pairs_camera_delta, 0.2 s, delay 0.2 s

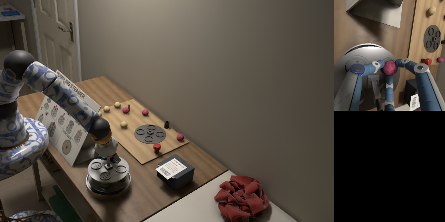R -233 187 1325, 0 50 86, 95 -28 16, 31, tips 0 -21 146, 21 11 146, -21 13 146. Base. Camera 1861, 9 -84 -53

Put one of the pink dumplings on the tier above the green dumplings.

position x=+0 y=-1 z=+0 grip=+5 thumb thumb_x=+0 thumb_y=-2 thumb_z=+0 index index_x=+3 index_y=+2 index_z=+0 middle middle_x=-2 middle_y=+2 middle_z=+0
